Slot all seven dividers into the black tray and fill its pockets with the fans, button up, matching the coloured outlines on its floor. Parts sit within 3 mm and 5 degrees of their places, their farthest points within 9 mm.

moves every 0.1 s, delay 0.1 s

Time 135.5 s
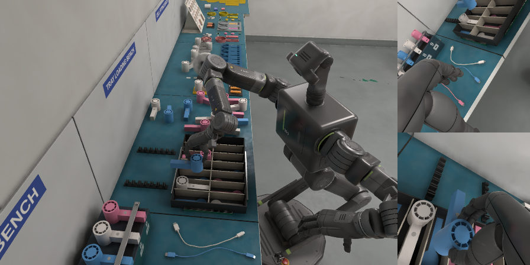C540 R500703444499600496405500531043t515517625i524574625m506574626r490543556l478542551e517638515 L588677349500600500583500444096t515512623i521394624m504394625r487393622l472396602e668670348

R509504438e510510439
R508509446e510517448
R505515466499499501500e504525465
R501517486e498526486
R499512499e496519497
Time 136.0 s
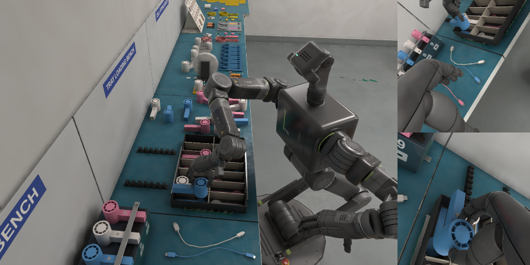C540 R503710421499600496405500530043t515517625i524574625m506574626r490543556l478542551e520648494 L588677349500600500583500444096t515512623i521394624m504394625r487393622l472396602e668670348

hold
hold
hold
hold
R500499502
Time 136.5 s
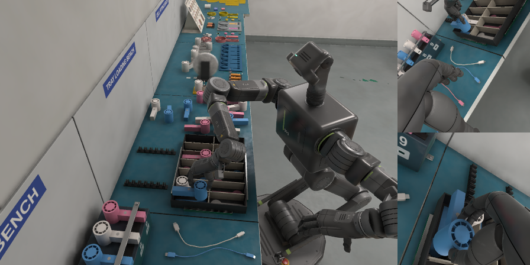C540 R503710421499600496405500530043t515517625i524574625m506574626r490543556l478542551e519649494 L588677349500600500583500444096t515512623i521394624m504394625r487393622l472396602e668670348

R500500502
R501502502502499499500
R501505501503499499500e500510495
R501512501503499499500e498519496
R501519501e497526497
R501522502e497529498
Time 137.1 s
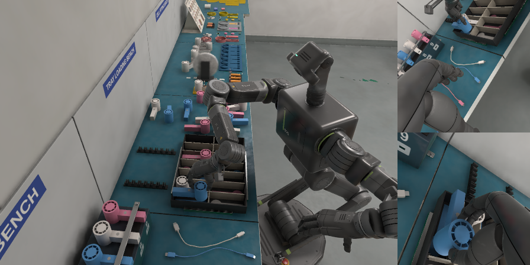C540 R503714422500600499404500529043t515517625i524574625m506574626r490543556l478542551e518656493 L588677349500600500583500444096t515512623i521394624m504394625r487393622l472396602e668670348

R501521502e498528499
R501516502e499523499
R501510501e500516498
hold
R501500501
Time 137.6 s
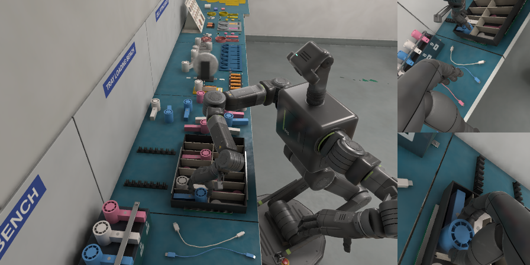C540 R503722422500600499404500529043t515517625i524574625m506574626r490543556l478542551e517666493 L588677349500600500583500444096t515512623i521394624m504394625r487393622l472396602e668670348

hold
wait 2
R500499501t501527493
R500499502
R501499503
hold
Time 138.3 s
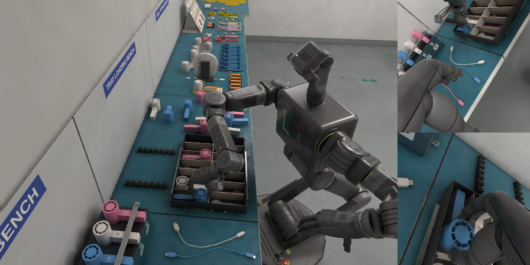C540 R504722422500600499404500529043t515517624i524574625m506574626r490543556l478542551e517666494 L588677349500600500583500444096t515512623i521394624m504394625r487393622l472396602e668670348

hold
hold
R500500500t500514498i499493499m500493498
R500501500500501501500t501500500i500499500m500499500
Rt500499500i500501500m500501500
Rt500499500i500502500m500502500
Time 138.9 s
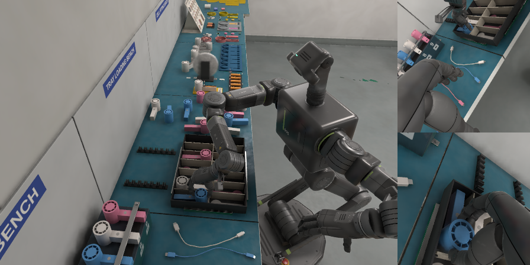C540 R504723422499600499405500530046t515514624i524575626m506575626r490543556l478542551e517666493 L588677349500600500583500444096t515512623i521394624m504394625r487393622l472396602e668670348

R501498501t500499500i500503500m500503500
R501494501t500498500i500503500m500503500
R500481503500499500500t500494500i500508500m500508500r500498504l501498502
R499469510500497500500t500494500i500508500m500509500r500499503l500499502
R497470529500492500500r500498507l500499504
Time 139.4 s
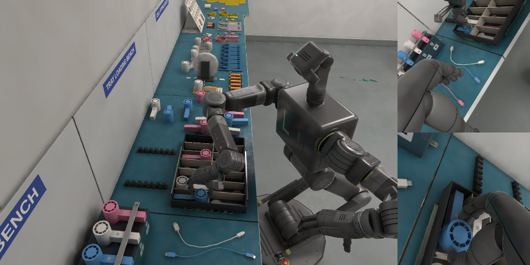C540 R504719422499600499404499529056t515510625i524582626m506581626r490542558l478541552e517663495 L588677349500600500583500444096t515512623i521394624m504394625r487393622l472396602e668670348

R495480551500487500500m500502499l500499503e485484557
R493491565500483500500r500500504l501497504
R492496570500481500500r500500502l501498503
R492499570501480499500r500500502l501500504
R493499570501480499500t500501500e511500588
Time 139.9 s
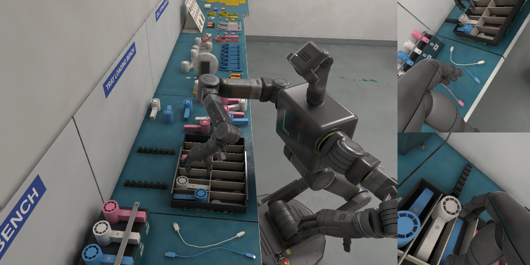C540 R500712450499600499400499503063t515507624i524586626m506585625r490541564l479538557e512659532 L588676349500600500583500444096t515512623i521394624m504394625r487393622l472396602e668670348

R494499570501481500500r500500502e521501589
R493499570500481500500e533502589
R493499570500481500500
R492499570500481500500
R493500571501481499500
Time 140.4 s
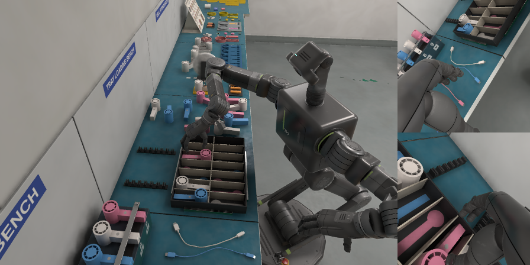C540 R497711484499600499405499469063t515508624i524586626m506585625r490541566l479539560e530661576 L588676349500600500583501444096t515512623i521394624m504394625r487393622l472396602e669670348

R492500571501481499500
R492499571500480500500
R492500570500480500500
R492500570500480500500
R491500569501481500500
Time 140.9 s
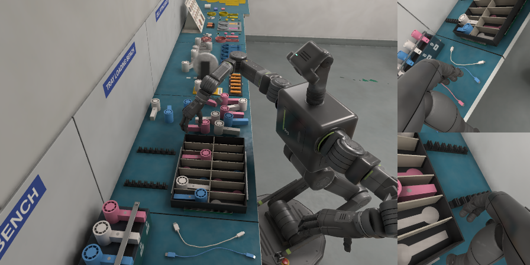C540 R493711520500600499421500439063t515508624i524586626m506585625r490541566l479539560e561666600 L588676349500600500583501444096t515512623i521394624m504394625r487393622l472396602e669670348

R491500569501480500500
R492500568501480500500
R492500569500480500500
R492500569500480500500e505503502
R492500569501479500500
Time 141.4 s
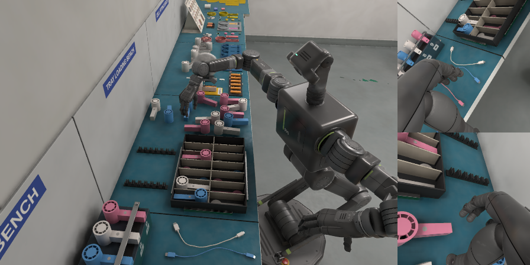C540 R489711555500600499445500417063t515508624i524586626m506585625r490541566l479539560e572667604 L588676349500600500583500444096t515512623i521394624m504394625r487393622l472396602e668670348

R492500566501480500500
R492503562501481500500
R494508555501483500500
R496513536501489500500
R497516517501495500500
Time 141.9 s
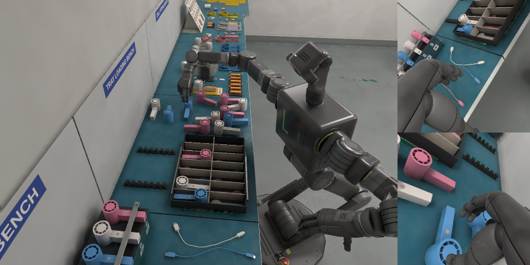C540 R486713586500600499474499404062t515508624i524586626m506585625r490541566l479539560e564667601 L588676350500600500583500444096t515512623i521394624m504394625r487393622l472396602e668671347

R498512504
hold
hold
hold
R500499499
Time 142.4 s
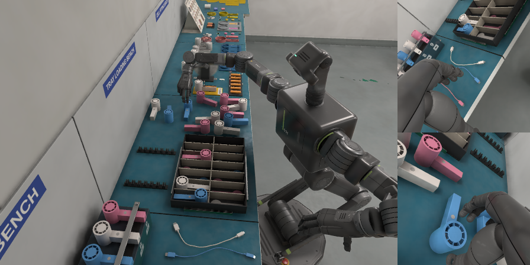C540 R485717589500600500476500403062t515508624i524586626m506585625r490541566l479539560e562667600 L588676350500600500583500444096t515512623i521394624m504394625r487393622l472396602e668671347

R500501499t500503500i500498500m500497500
R500508498t500505500i500496500m500495500
R500515498500499499500i500496500
R500516498t500504500i500495500m500495500
R499512499t500504500i500495500m500495500
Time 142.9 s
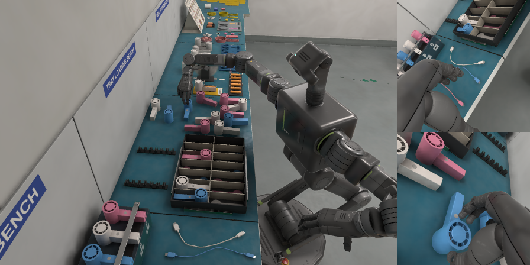C540 R486722588501600500477500403053t515513624i524581626m506580625r490541566l479539560e562668600 L588676350500600500583500444096t515512623i521394624m504394625r487393622l472396602e668671347

R499506499t500504500i500495500m500495500
Rt500504500i500495500m500495500
Rt500499500i500494500m501500500
Rt499500500i500499500
R500500500t500510499i499496499m500496499r500500499l500500499
R500498500t501522496i499492498m499491498r500500497l500500497
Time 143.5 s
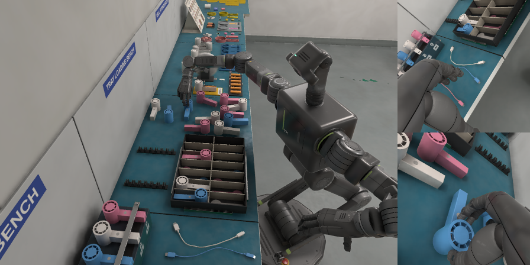C540 R485724588501600500477500403047t515514625i524575626m507577625r490541566l479539560e562668600 L588676350500600500583500444096t515512623i521394624m504394625r487393622l472396602e668671347

R500491500t502528494i499488498m499487497
R499480499t502526494i499487498r500500497
R499465499t503526494i498485497m500486496r500500497l501501498
R500454495500502500500l501501498
R503456479500507500500r500500497l501501498
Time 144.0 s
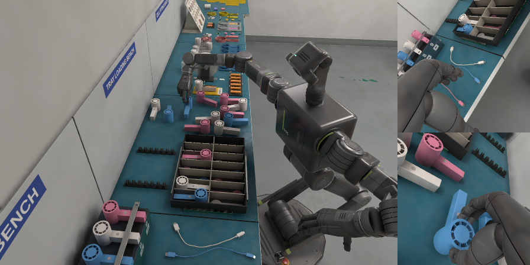C540 R485714588500600500477500403043t515517624i524575626m506575625r490541562l479540556e562667600 L588676350500600500583500444096t515512623i521394624m504394625r487393622l472396602e668671347

R506466459500513500500r500500497l500500498
R509482443500519500500
R510492433499522500500i499486497r500501497l500500498
R511498429499523500500
R510500429499524500500
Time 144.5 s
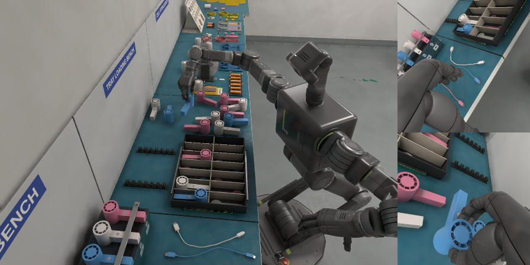C540 R489703564500600500450500413043t515517624i524575625m506575625r490541558l479540553e572666604 L588676350500600500583500444096t515512623i521394624m504394625r487393622l472396602e668671347

R510500429498524500500t502527493r499501498l500501499
R510500428498524500500
R510499428498523500500
R510499429498523500500
R510499430498524500500e447497477
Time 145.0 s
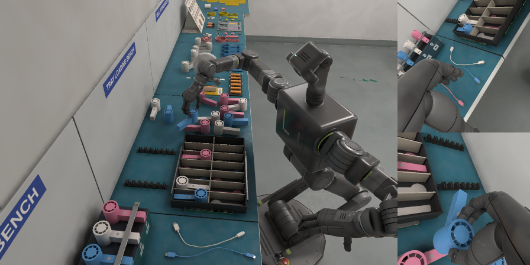C540 R495703528500600499420499440043t515517624i524575625m506575625r490542556l478541552e562666600 L588676350500600500583500444096t515512623i521394624m504394625r487393622l472396602e668671347

R510500430499525499500e436494466
R509498431499524500500e430491453
R509500429499524499500e426492437
R509499429498524500500e431491425
R510499430498524500500e440490413
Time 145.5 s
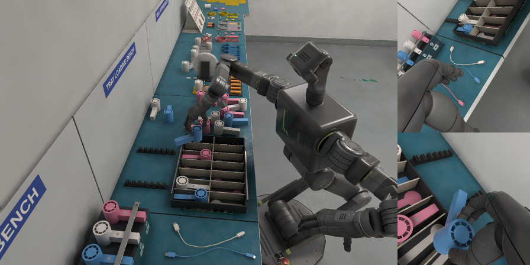C540 R500703492500600498403499477043t515517624i524575625m506575625r490542556l478541552e528663574 L588676349500600500583500444096t515512623i521394624m504394625r487393622l472396602e668671347

R511499430499524500500e451489404
R511500430499524499500e465480402
R511505435499521499500e482470409
R510509444499519500500e494467423
R506514465499512500500e501477449
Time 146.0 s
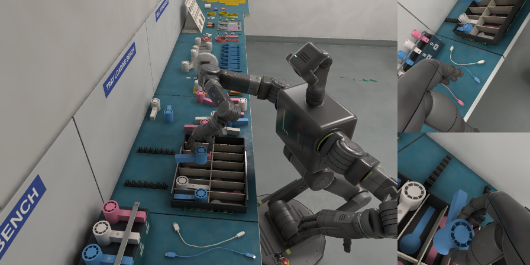C540 R505704457500600497401500517043t515517624i524575625m506575625r490542556l478541552e513651528 L588677349500600500583500444096t515512623i521394624m504394625r487393622l472396602e668671347

R503517486499505500500e502488477
R500511499e502494492
R500503502
hold
R501500501500500500500
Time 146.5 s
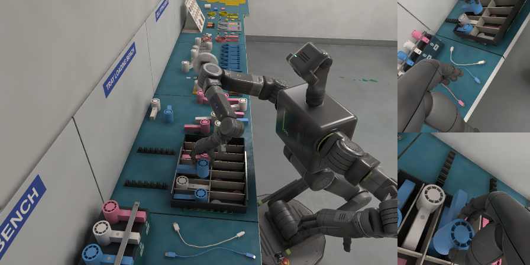C540 R506710451499600496403500525043t515517624i524575625m506575625r490542556l478541552e513648522 L588676349500600500583500444096t515512623i521394624m504394625r487393622l472396602e668671347

hold
R500500501501500499500
R501502500502500497500
R501508500502500497500
R501516501
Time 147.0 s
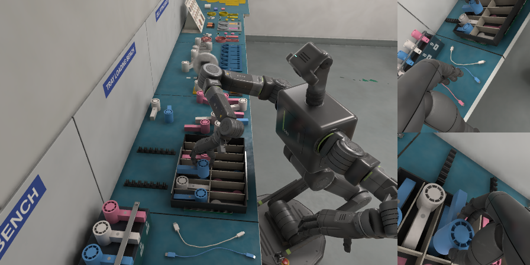C540 R506711451502600498403502525043t515517624i524575625m506575625r490542556l478541552e513649521 L588677349500600500583500444096t515512623i521394624m504394625r487393622l472396602e668671347

R501521501
R501522501
R501518501500500500500
R501512501
R501506501
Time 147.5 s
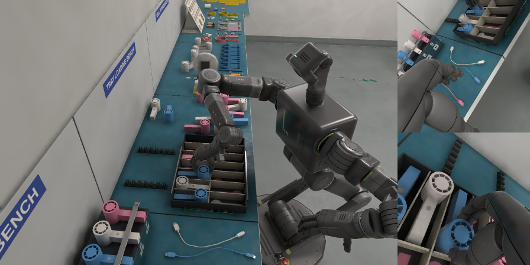C540 R507721451503600499403503525043t515517624i524575625m506575625r490542556l478541552e512655520 L588677349500600500583500444096t515512623i521394624m504394625r487393622l472396602e668671347

R500502501
hold
hold
hold
R501500501t501514498i499493499m500493498
R501501501t501500500i500499500m500499500
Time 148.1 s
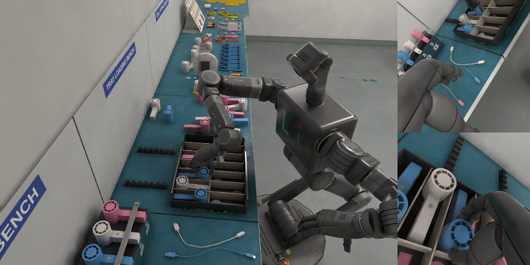C540 R507723451503600499403503525043t515517624i524575626m506575625r490542556l478541552e512655520 L588677349500600500583500444096t515512623i521394624m504394625r487393622l472396602e668671347

Rt500499500i500501500m500501500
Rt500499500i500502500m500502500
R500498502t500499500i500503500m500503500
R500495502t500498500i500503500m500503500
R499482504500499500500t500493500i500508500m500508500r500500503l500499502e502487504
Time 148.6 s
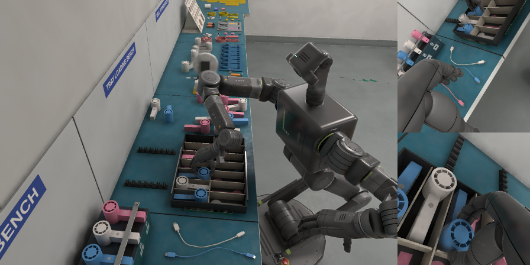C540 R507722451502600499403503525049t516514624i525578626m506578625r490542556l478541552e512655520 L588677349500600500583500444096t515512623i521394624m504394625r487393622l472396602e668671347

R497470508500497500500i499508500r500499504l501497503e503480512
R490471525500490501500r500498508l501498505e504482537
R482481545500482501500t499499500m500502500e507492565
R476491559500477500500l500500502e514500585
R474497563500476500500r500500502l500500502e523507588
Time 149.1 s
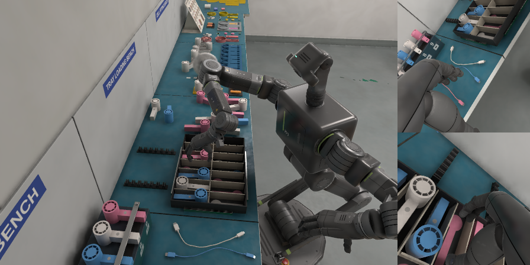C540 R500712466502600499400502503063t515508624i524586626m506585625r490540564l479539557e515650544 L588677349500600500583500444096t515512623i521394624m504394625r487393622l472396602e668671347

R474499562500475500500r500500502e533510586
R475499562500475500500l501500502e541516581
R474497562499475501500e547516571
R475501563500475501500e547517558
R474500563500474501500e545516546
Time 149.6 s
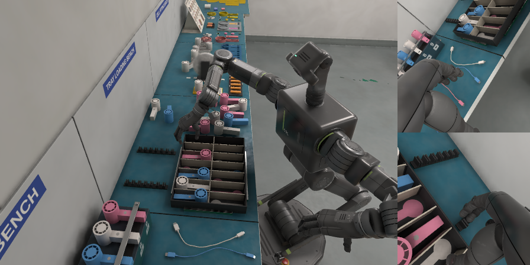C540 R487712498502600500408502461063t515508625i524586626m507585625r490540566l479539559e536657582 L588677349500600500583500444096t515512623i521394624m504394625r487393622l472396602e668671347

R473499562500474501500
R473499562500475501500
R474500561500475501500
R474500560500475501500
R474500561500474501500
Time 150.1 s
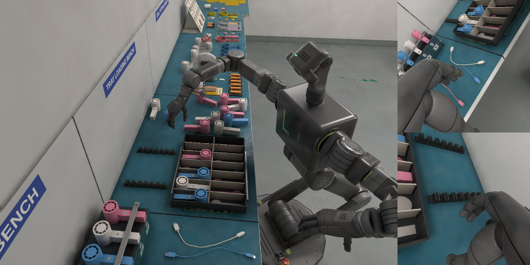C540 R474711529501600499433500426063t515508625i524586626m507585625r490540566l479539559e550663594 L588676349500600500583500444096t515512623i521394624m504394625r487393622l472396602e668671348

R474500561501474500500
R474500560501474500500e483497488
R475503557500475501500
R477507552500478501500
R485513535501485501500
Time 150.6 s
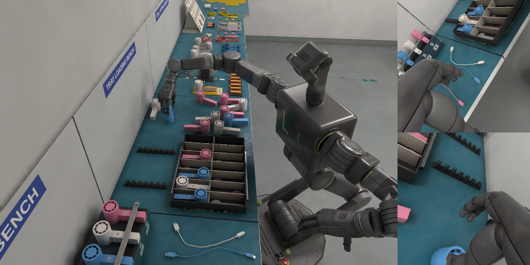C540 R461713558501600499470499405063t515508625i524586626m507585625r490540566l479539559e541663587 L588676350500600500583500444096t515512623i521394624m504394625r487393622l472396602e668671348

R493515516501493501500
R498510505
R500504501
hold
hold
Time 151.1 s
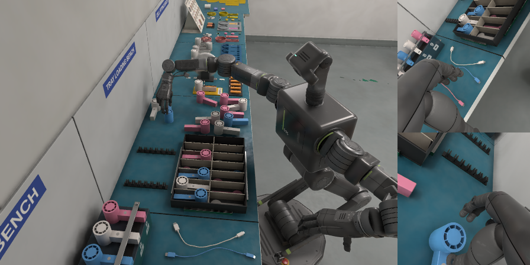C540 R459717562500600500476500403063t515508625i524586626m506585625r490540566l479539559e537665585 L588676349500600500583500444096t515512623i521394624m504394625r487393622l472396602e668671348

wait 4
R500499499
hold
hold
hold
R501507500t500505500i500496500m500495500
R501515500
R501517501i500496500m500495500
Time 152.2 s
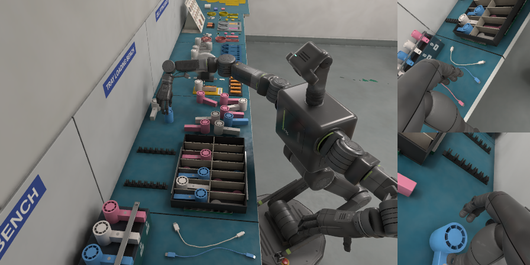C540 R459720562500600500476500403056t515511625i524583626m506582625r490540566l479539559e538666585 L588676349500600500583500444096t515512623i521394624m504394625r487393622l472396602e668671347

R500512500500499500500t500504500i500495500m500495500
R500506500t500504500m500495500
Rt500504500i500495500m500495500
R500500500t500504500i500495500m500495500
Rt500499500i500495500m500500499
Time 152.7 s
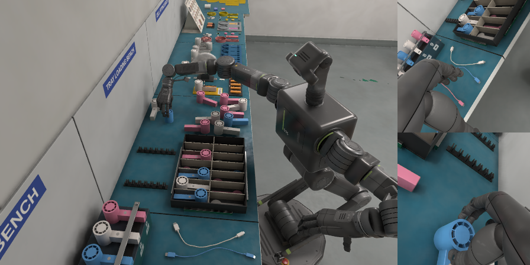C540 R459724562500600500477500403047t515515625i524577626m506576626r490540566l479539559e537667584 L588676349500600500583500444096t515512623i521394624m504394625r487393622l472396602e668671347

Rt500501500i500499500m500499500
R500498500t501512498i500496499m500495498r500500499l500500499
R500490500t502523496i499492498m500490498r500500497l500500498
R501479500t502528493i499488497m499487496l501500497
R501463500t502526494r500500497e503486502
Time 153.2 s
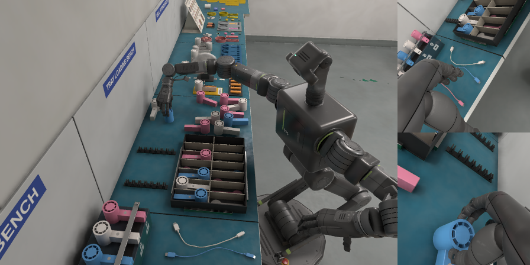C540 R459720562500600500477500403043t515517624i524575625m506575625r490540564l479539557e537666584 L588676350500600500583500444096t515512623i521394624m504394625r487393622l472396602e668671348

R504453497500499500500t502526494i499486498m500486496r500500497l501501497e503482502
R518455485500492500500e510485508
R535467471499484500500t501526494r500500497l500500498e517492514
R548484461499478500500r500501497l500500498e521500517
R554493457499475500500e521502516
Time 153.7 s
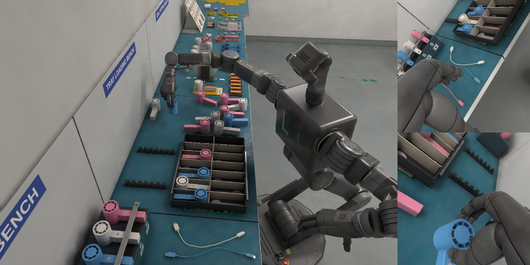C540 R471703552499600499495499400043t515517624i525575626m507575625r490540560l479540554e544661589 L588676349500600500583500444096t515512623i521394624m504394625r487393622l472396602e668671347

R557499454499474500500i498487497r500501497l500501498
R558500453499474500500
R557500453499474500500
R557500453498474500500r500501499l500501499
R557499453498473500500
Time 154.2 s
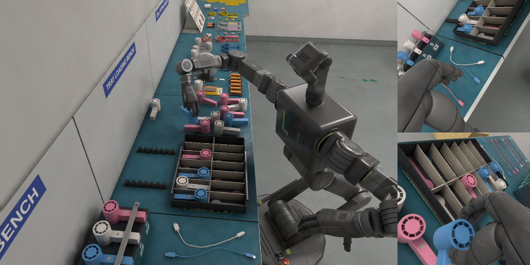C540 R503703527498600498544499410043t515517624i524575625m507575625r490541557l478541551e550663594 L588676349500600500583500444096t515512623i521394624m504394625r487393622l472396602e668671347

R557500454499473500500e492495495
R557500454499474501500t502526494r500501499e488493491
R558500452499474501500e482492487
R557500453499474500500e475491481
R556500454499474500500
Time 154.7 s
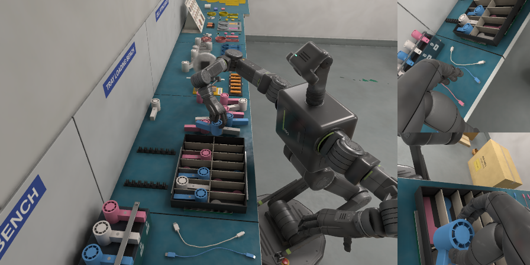C540 R529703506497600497576500435043t515517624i524575625m507575625r490542556l478541551e543659588 L588676349500600500583500444096t515512623i521394624m504394625r487393622l472396602e668671347

R553504456498475501500
R547510462498478501500
R531516475499486500500
R515518488499493499500e487503485
R503513497e496502495
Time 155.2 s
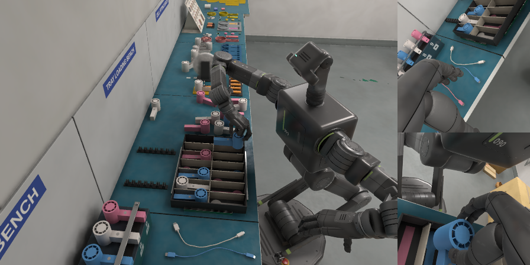C540 R548708490497600495592501461043t515517624i524575625m507575625r490542556l478541551e529657575 L588677349500600500583500444096t515512623i521394624m504394625r487393622l472396602e668671347

hold
hold
hold
R499502501501500499500
R498506501502499499500
R499514501502499499500
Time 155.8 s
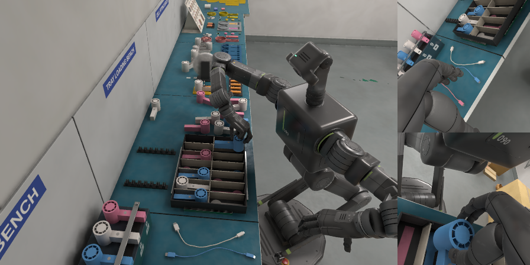C540 R548710490499600496592500462043t515517624i524575625m507575625r490542556l478541551e528658574 L588676349500600500583500444096t515512623i521394624m504394625r487393622l472396602e668671347

R500520500
R500522501
R500520501
R500516501
R500510501
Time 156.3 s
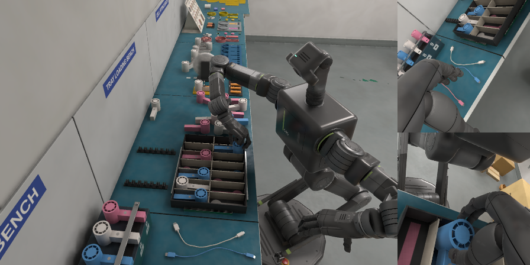C540 R548720490499600497593499463043t515517624i524575625m507575625r490542556l478541551e527663573 L588676349500600500583500444096t515512623i521394624m504394625r487393622l472396602e668671347

R500505501
hold
hold
hold
Rt503527494i497487497r499501500
hold
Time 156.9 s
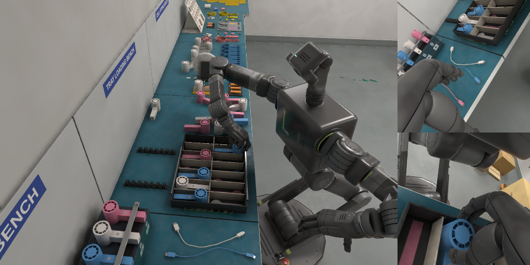C540 R548722490499600497593500463043t515517624i524575625m507575625r490542556l478541551e527663573 L588676349500600500583500444096t515512623i521394624m504394625r487393622l472396602e668671347

R499499501
hold
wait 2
R500501501500499500500t501514498i499493499m500493498
R501501501500498500500t500501500i500500501m500499500
R501501501t500499500i500501500m500501500
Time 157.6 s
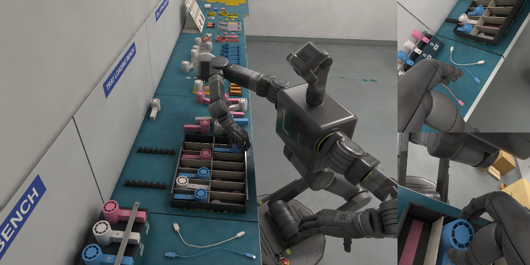C540 R548723490499600497593500463044t516516625i523575625m506574625r490543556l478541551e527663573 L588676349500600500583500444096t515512623i521394624m504394625r487393622l472396602e668671347

R500499501500499500500t500499500i500502500m500502500
Rt500499500m500502500
R499495501t500498500i500503500m500503500
R498481502500501500500t500493500i500508500m500508500r500498503l500500502e503489503
R495469506500505500500t499493500m500508500r500499503l500499503e509484510
